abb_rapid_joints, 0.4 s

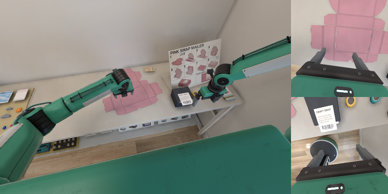R joints -46 125 5 124 87 -39 52, 414 -407 975, 0 0 -100, 0 -100 0, 110. L joints 55 17 -75 90 42 -90 73, 603 21 913, 25 4 -97, 10 -99 -2, 90. Torso joints 767. Base. Head -12 55. Camera 127 -18 1547, 56 -12 -82, -21 -98 0
T_ROB_R: MoveAbsJ [-46.2,125.3,5.2,123.6,86.6,-38.9,52.1], vmax, fine, tool0;
T_ROB_R: g_MoveTo 110.0;
T_ROB_L: MoveAbsJ [54.9,17.2,-75.0,90.3,42.2,-89.5,72.9], vmax, fine, tool0;
T_ROB_L: g_MoveTo 90.0;
Set_torso [767.2];
Set_base [0.0,0.0,0.0];
Set_head [-12.0,54.9];

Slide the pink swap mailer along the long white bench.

T_ROB_R: MoveAbsJ [-46.2,125.3,5.2,123.7,86.5,-38.9,52.2], vmax, fine, tool0;
T_ROB_L: MoveAbsJ [56.9,7.8,-77.6,73.4,30.3,-79.8,75.6], vmax, fine, tool0;
Set_base [0.0,0.2,0.0];
